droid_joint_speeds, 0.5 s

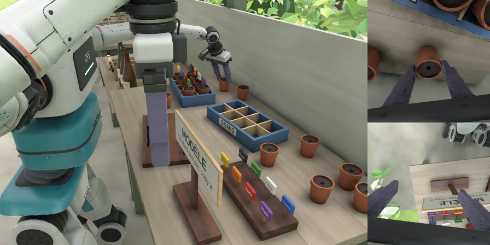R joints 142 69 -105 108 -61 115 -136, 340 -350 324, 0 0 -100, 0 100 0, 128. L joints 93 46 -111 40 -88 59 -145, 650 579 63, 32 25 -91, -62 79 0, 55. Torso joints 372. Base. Camera 353 -748 563, 6 87 -49, 100 -8 -2

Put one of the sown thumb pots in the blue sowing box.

[0.00, 0.00, 0.00, 0.00, 0.00, 0.00, 0.00, 0.00, 0.06, 0.02, -0.01, 0.05, -0.02, 0.04, 0.03, 0.65, 0.000, 0.000, 0.000, 0.000]
